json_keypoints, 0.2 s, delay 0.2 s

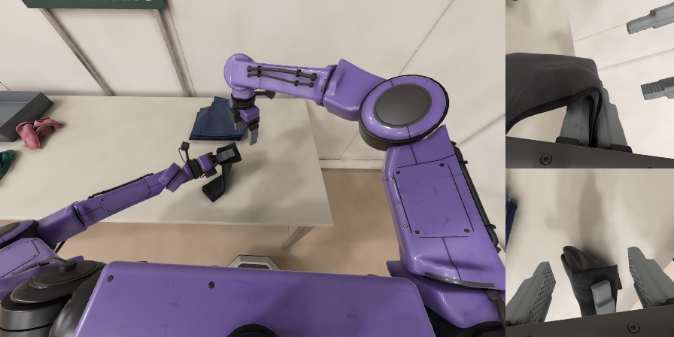R 549 51 1047, 0 -1 -100, -78 -63 0, 80. L 503 108 983, 62 -77 -17, -30 -43 85, 10. Base. Head 3 57. Camera 120 4 1486, 54 3 -84, 5 -100 0
{"right": {"points": [549.0, 51.9, 1166.7, 587.7, 82.6, 1046.5, 509.8, 20.0, 1046.9]}, "left": {"points": [429.2, 199.7, 1003.0, 498.8, 101.1, 995.3, 507.8, 113.9, 969.9]}, "base": [0.0, 0.0, 0.000], "head": [0.051, 0.999]}

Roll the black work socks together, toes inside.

{"right": {"points": [549.1, 51.9, 1166.8, 587.8, 82.5, 1046.5, 509.8, 20.0, 1047.0]}, "left": {"points": [428.5, 198.8, 1003.7, 494.3, 99.0, 987.7, 511.1, 114.8, 977.8]}}
